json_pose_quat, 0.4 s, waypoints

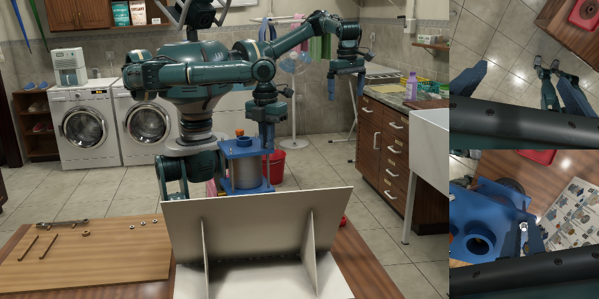R 538 15 1103, 0 1 -100, 91 42 0, 12. L 395 406 1168, 0 0 -100, 0 -100 0, 110. Base. Camera 1474 -508 1463, -87 37 -33, 41 91 -6
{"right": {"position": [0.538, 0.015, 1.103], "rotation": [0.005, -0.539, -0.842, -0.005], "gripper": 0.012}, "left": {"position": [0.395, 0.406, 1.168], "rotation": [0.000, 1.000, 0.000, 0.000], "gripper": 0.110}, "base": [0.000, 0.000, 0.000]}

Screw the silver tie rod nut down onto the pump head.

{"right": {"rotation": [0.006, -0.544, -0.839, -0.004], "gripper": 0.024}, "left": {"position": [0.395, 0.405, 1.168]}}
